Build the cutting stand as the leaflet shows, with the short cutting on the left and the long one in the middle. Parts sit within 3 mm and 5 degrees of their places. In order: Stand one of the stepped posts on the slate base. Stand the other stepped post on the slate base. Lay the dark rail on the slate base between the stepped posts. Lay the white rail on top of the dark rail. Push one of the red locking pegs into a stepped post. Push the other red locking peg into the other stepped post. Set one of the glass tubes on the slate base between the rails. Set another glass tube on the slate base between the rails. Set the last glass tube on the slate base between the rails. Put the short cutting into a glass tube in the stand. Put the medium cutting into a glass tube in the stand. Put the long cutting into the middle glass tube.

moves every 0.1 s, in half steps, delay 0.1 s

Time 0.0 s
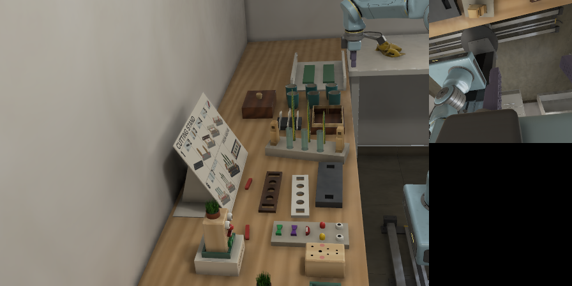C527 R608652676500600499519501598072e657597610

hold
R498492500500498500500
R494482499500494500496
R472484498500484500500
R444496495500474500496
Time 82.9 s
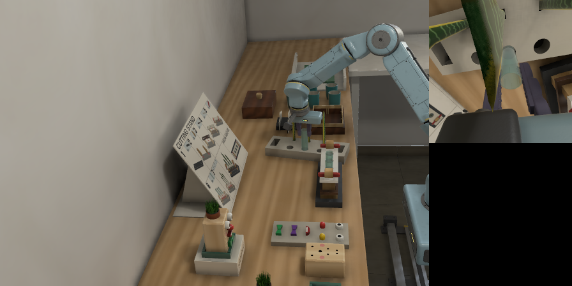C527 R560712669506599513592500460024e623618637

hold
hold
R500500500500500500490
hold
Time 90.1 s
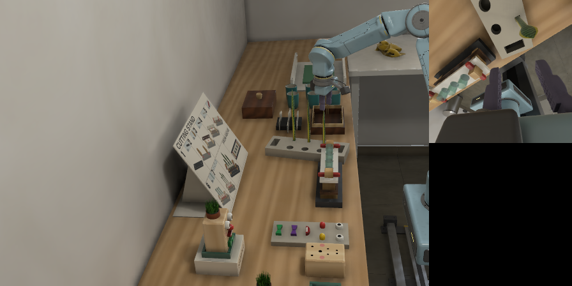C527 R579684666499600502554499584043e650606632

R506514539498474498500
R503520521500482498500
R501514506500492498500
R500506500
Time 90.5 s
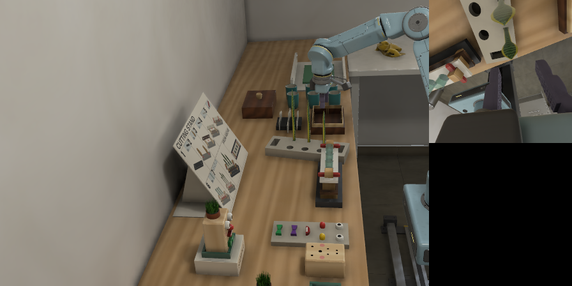C527 R580687672501600501541499591043e650610637

R500500500500500500500
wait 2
R500510500
R500524500500500502500
R498540500
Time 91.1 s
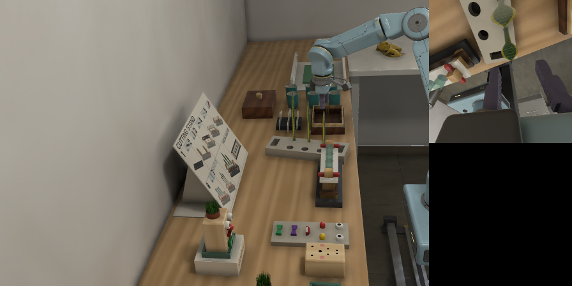C527 R580689672500600501541499591043e650610638

R500548498
R500546500500498500500
R502534502
R500524502500500500500
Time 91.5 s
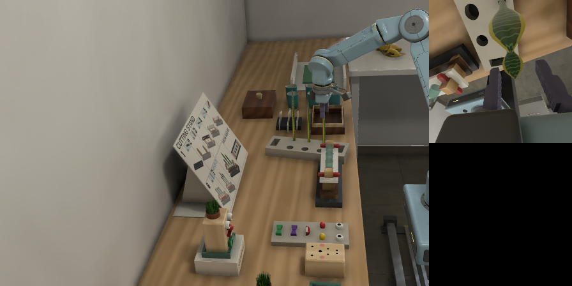C527 R580698672500600500540500592043e648613641

R500516502
R502508502
R502502500
hold
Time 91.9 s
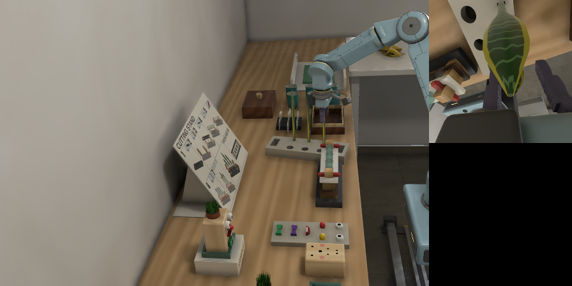C527 R580701672500600500540500592043e648614642

hold
R500500500500500500484
hold
hold
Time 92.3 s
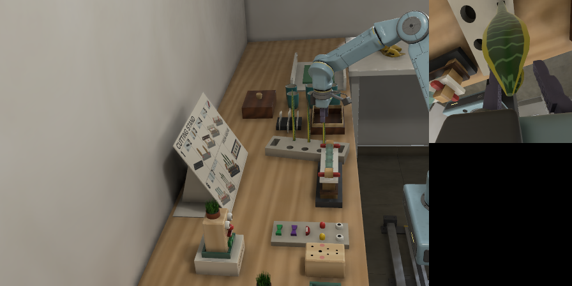C527 R580701672500600500540500592030e648614642

hold
hold
hold
R500486500
R500468500e509492491
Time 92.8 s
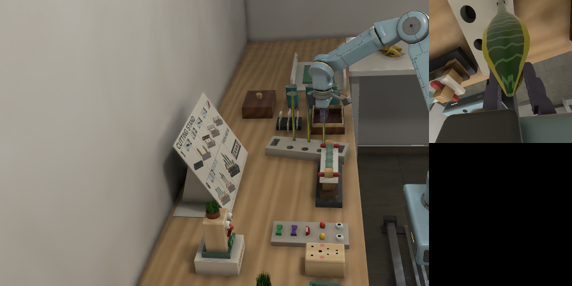C527 R580700672500600500540500592027e648613642

R500448498e511486483
R499434494500498500500e510480473
R496422473500496500500e508472459
R494418450500494500500
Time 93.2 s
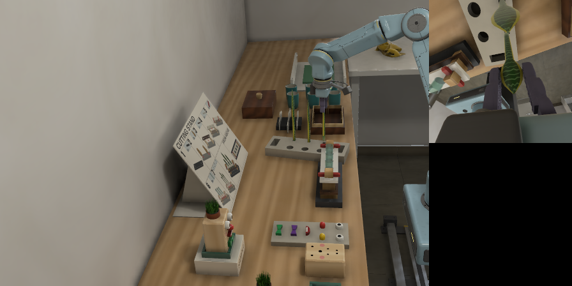C527 R580686669500600500539500592027e650609636

R491426428500494500500
R488440411498494500500
R487450401498492500500
R487458399500492500500e504472434
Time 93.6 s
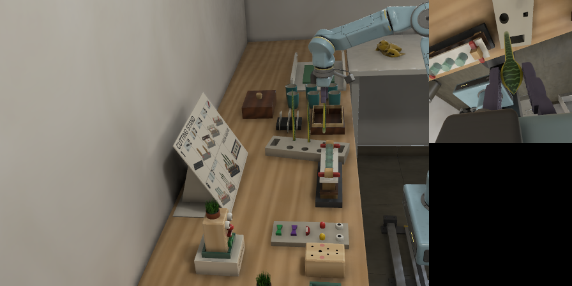C527 R578672651500600500534500594027e651601621

R486464397500492500500
R486468395500494500500
R484472392500494500500
R486474393498492500500
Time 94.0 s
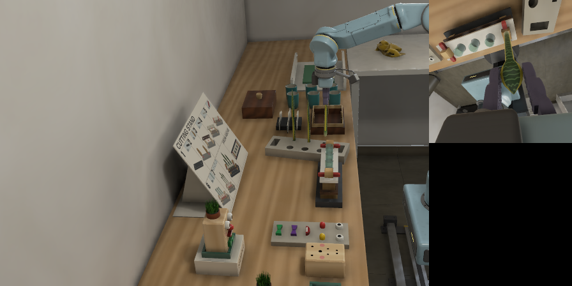C527 R575665628499600501529499596027e651596605

R486478395498492500500
R486484395500494500500e499492451
R485500399500494500500
R489516415498494500500
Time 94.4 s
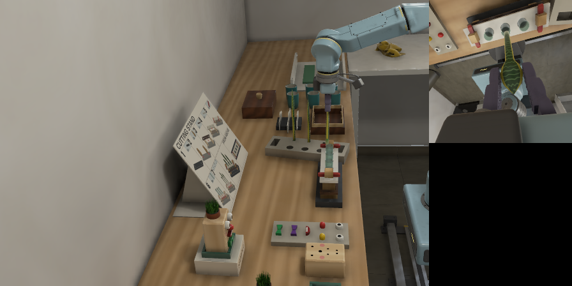C527 R572662606500600501524499597027e651594594

R492526448
R497530477500498500500
R501520496
hold
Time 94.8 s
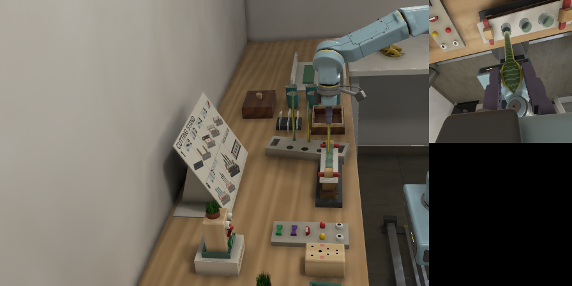C527 R571667598500600500522500597027e650594594

hold
hold
hold
R499508504498498498500
R497518506496498497500
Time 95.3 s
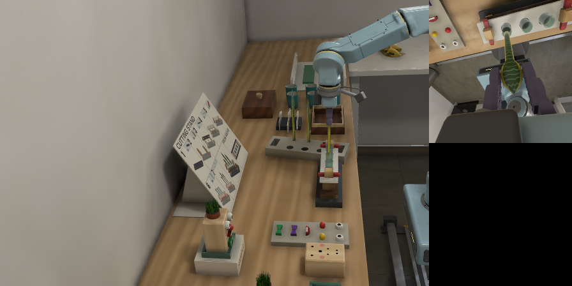C527 R571668598500600500522500598027e649594596

R497536504
R500550500
R500558500
R500562502
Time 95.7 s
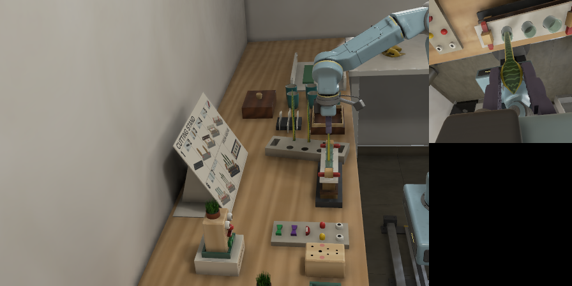C527 R571678599501600499521501598027e646596603

R500562500
R500560500
R500548500e477514533
R500534500e482510526
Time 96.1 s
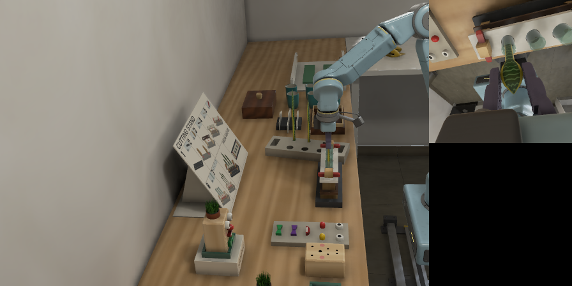C527 R571691599501600499521501598027e641599610

R500518500e490506511
hold
hold
hold
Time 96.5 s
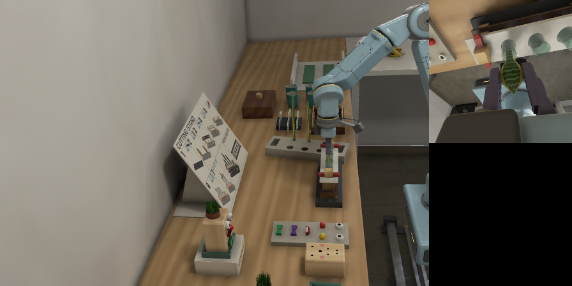C527 R571693599501600499521501598027e639599611

hold
R500506500
R502514500500502500500
R502514500
R500512498
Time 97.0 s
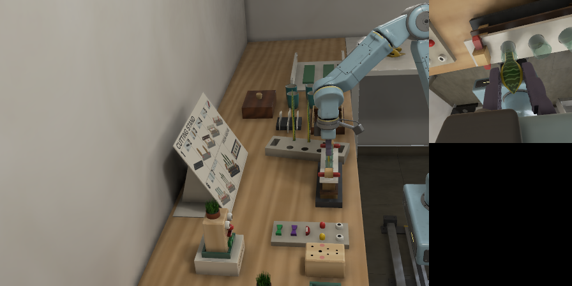C527 R571695599501600499522501597027e638600612

hold
R500502500
hold
hold
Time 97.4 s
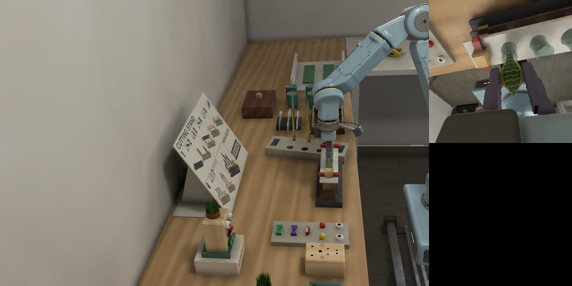C527 R571696599501600499522501597027e638600612

hold
R500500498502500500509
hold
R498500498500500500500
hold
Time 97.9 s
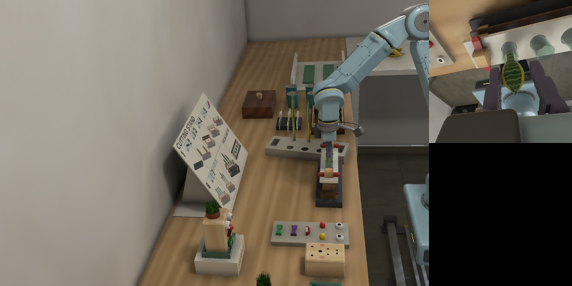C527 R571696598501600499522500597036e638600612

R500498498
R500490498
R500480500
R500462500
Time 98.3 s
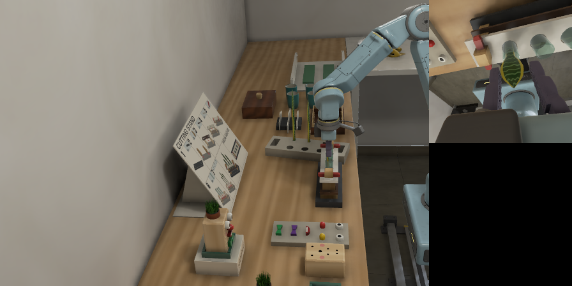C527 R571694598501600499522501597036e639599611

R500450500
R500456500
R500472500
hold
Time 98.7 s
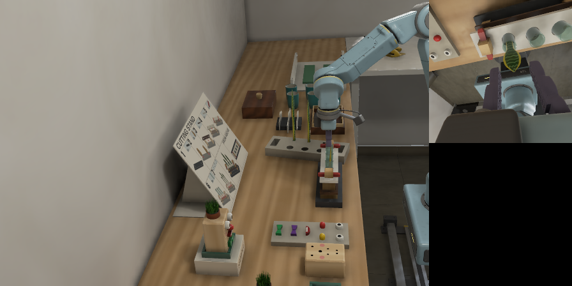C527 R571685598501600499522500597036e643597606

R500496498
hold
R500500500
hold
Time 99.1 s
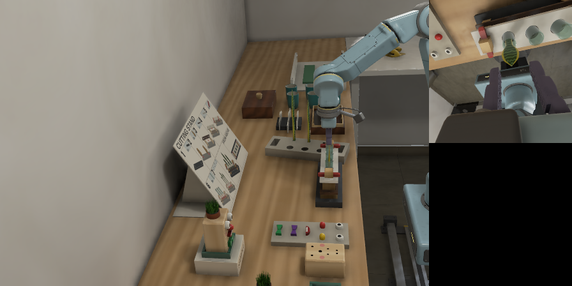C527 R571684598501600499522501597036e643597605

hold
hold
hold
hold
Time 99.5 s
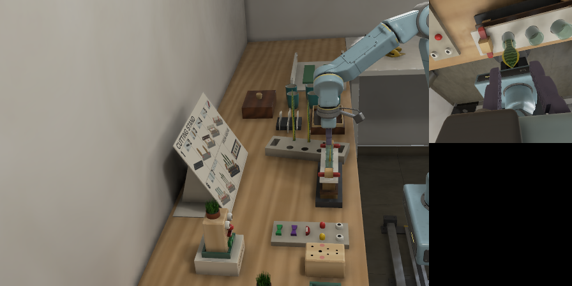C527 R571684598501600499522501597036e643597605

hold
hold
hold
hold
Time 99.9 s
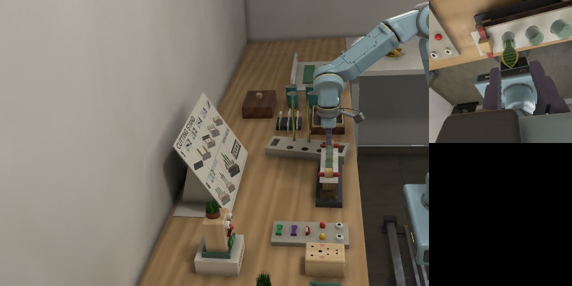C527 R571684598501600499522501597036e643597605

hold
hold
hold
hold
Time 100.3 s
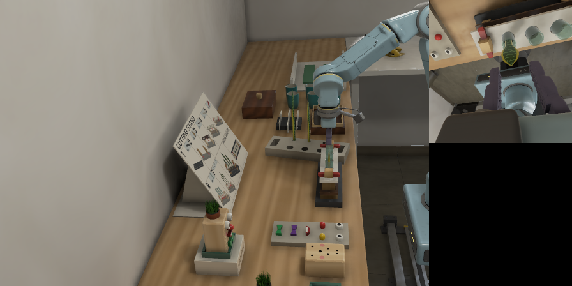C527 R571684598501600499522501597036e643597605

hold
hold
hold
hold
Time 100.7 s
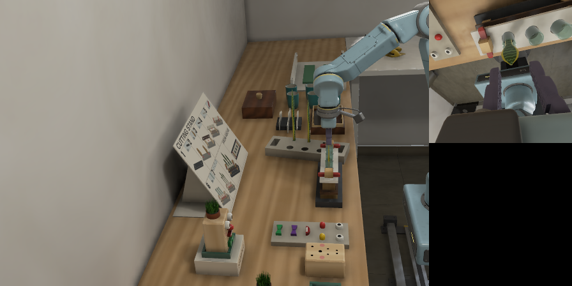C527 R571684598501600499522501597036e643597605

hold
hold
hold
hold
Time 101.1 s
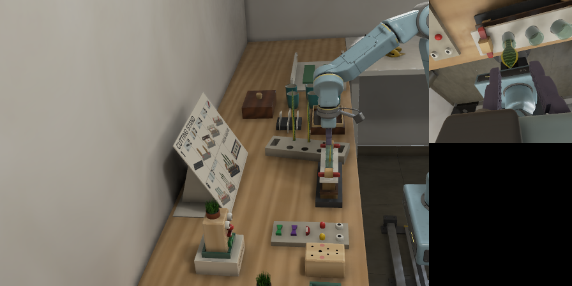C527 R571684598501600499522501597036e643597605

R499488506
R500476516500502500500
R499468542500504500500e513498506
R497470572500504500503e513502522
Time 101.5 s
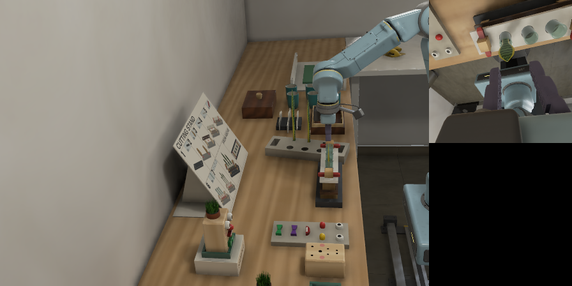C527 R571680602501600499524500597036e645596605

R495476596500506500500e507508533
R496480603500506500500e504512541
R496486603500506500500e501514547
R496490605500506500500e498518550
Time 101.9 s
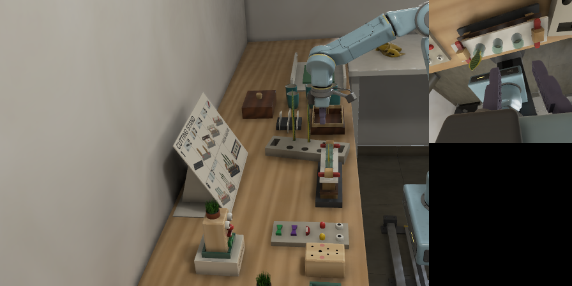C527 R570675624501600499528501596039e646599614

R496490605502506500500e496520552
R496490605502508500503
R496492605500508500500
R494496604500506500500
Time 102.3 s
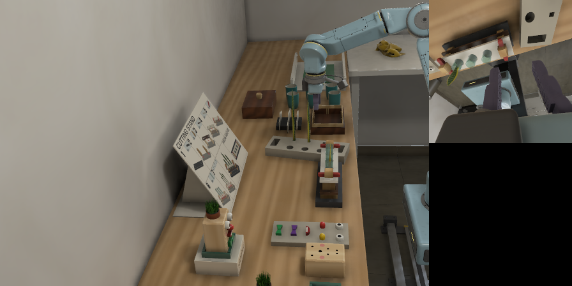C527 R569673647501600499533501594039e645604625

R496498605502506500500
R496500603502506500505e487534555
R495506596500506502500
R496516588500506502500
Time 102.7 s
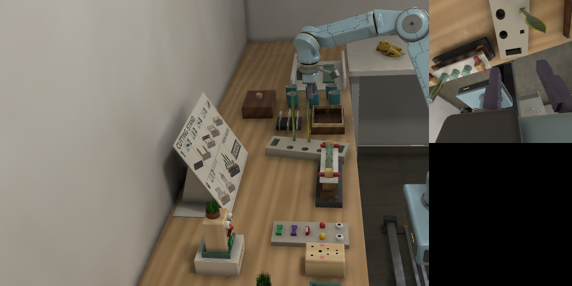C527 R568674669500600499537501593044e642611637

R497522560502504500500
R498522528
R499514508
hold
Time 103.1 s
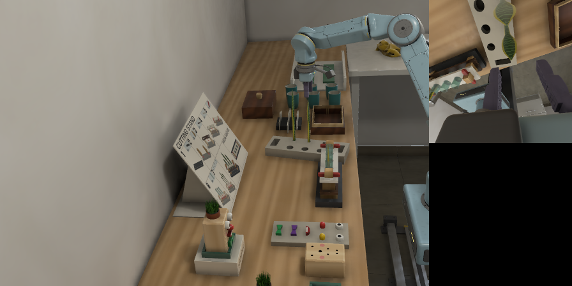C527 R567678678500600500539500592044e640615642

R500500500
hold
hold
hold
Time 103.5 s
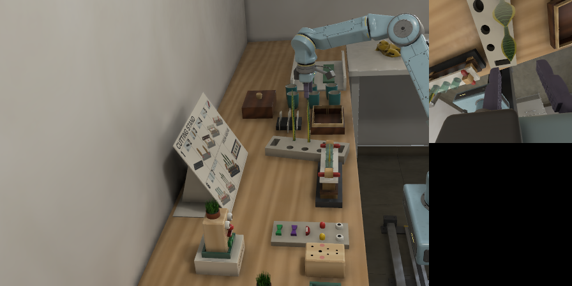C527 R567678678500600500539500592044e640615642

hold
R500514500500502500500
R500532498500504500500
R500550498
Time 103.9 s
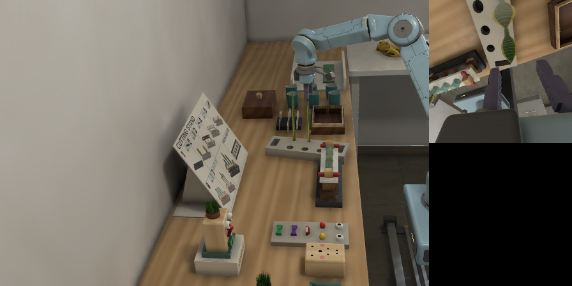C527 R567681678500600500540500592044e640615642

R500560500e503518523
R500556500
R500548502
R500532500
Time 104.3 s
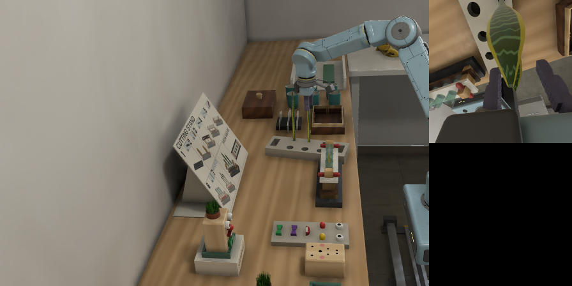C527 R567693678500600500540500592044e640619647

R502524502
hold
hold
R500498500500502500483
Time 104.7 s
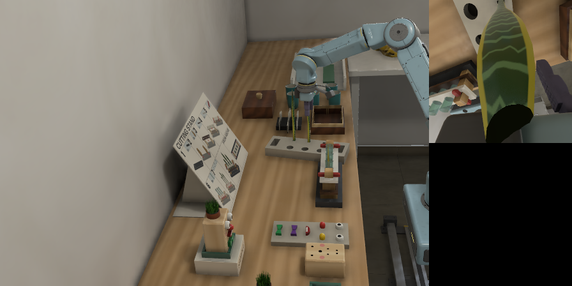C527 R567696678500600500540500592044e639620648

R500500500
hold
hold
hold
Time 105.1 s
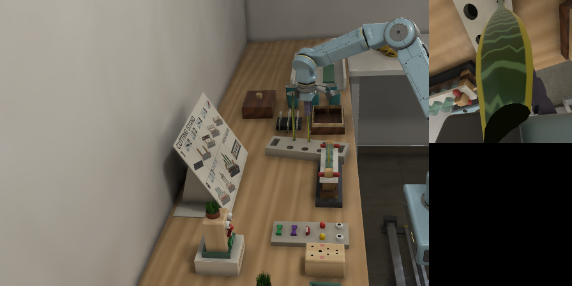C527 R567696678500600500541500591027e639620648

hold
R500486500
R500472500
R500454498500498500500
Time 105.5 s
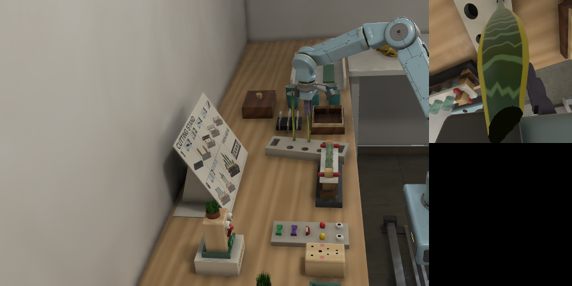C527 R567693678500600500541500591027e640619646

R501442494
R504430476500496500500
R509428453500494500500e520466461
R513434431500492500500
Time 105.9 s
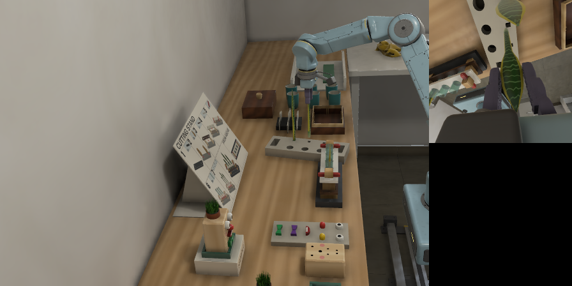C527 R568679673500600500538500592027e642613640

R515444419500490500500
R514450411500490500500
R514456407500492500500
R515460405498492500500
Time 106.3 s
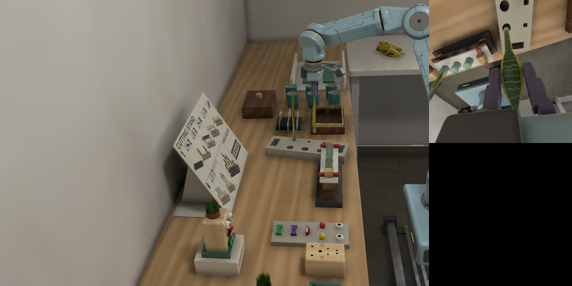C527 R572667654500600500532500595027e647603625

R515464405498490500500e523468429
R517466405500490500500e524470425
R517470405500492500500
R514482413500494500500
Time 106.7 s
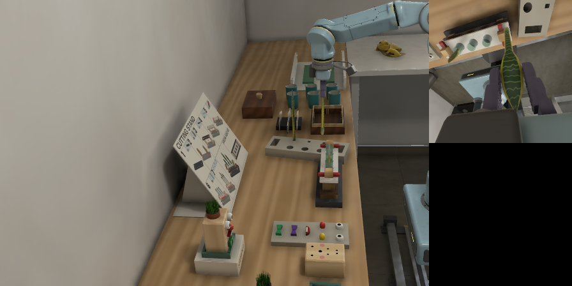C527 R575660633499600500526500597027e652596607

R510496425498494500500
R507510453498494500500
R503516480
R501512496
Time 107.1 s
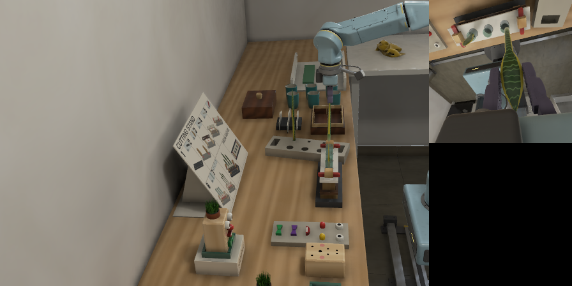C527 R577661622500600500522500598027e653594596

R500504500
hold
R500500500
hold
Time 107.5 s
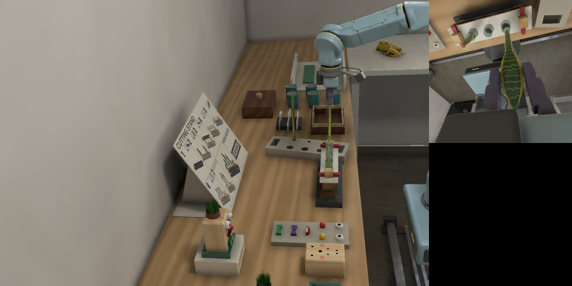C527 R577662622500600500522501598027e653594596

hold
R498508500498500498500
R496518501497500495500
R495534503
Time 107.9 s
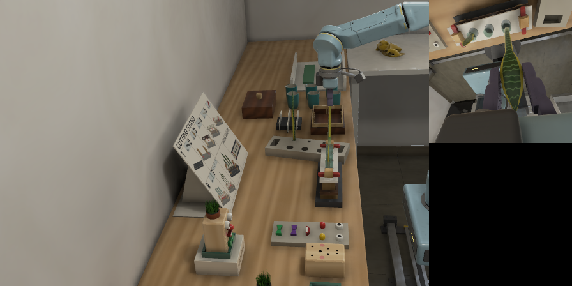C527 R576664622501600498522501598027e652594600

R498548500
R500558500
R500564502e490510539
R500566502e489512543
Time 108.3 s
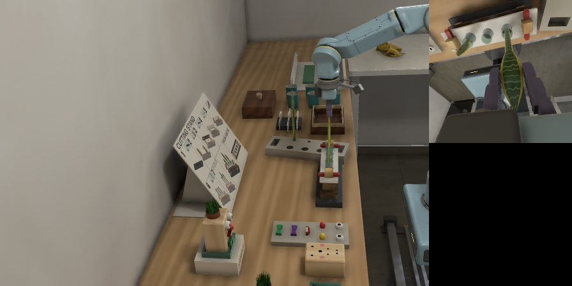C527 R576676622502600498522502598027e650596607

R500562500500502500500e486512538
R500550500
R500536500
R500518500
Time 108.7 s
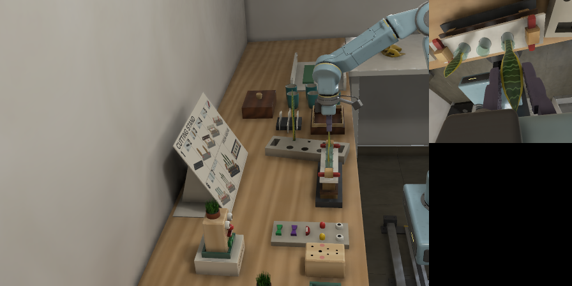C527 R576687622502600498523502597027e648598614

hold
hold
hold
R500500500
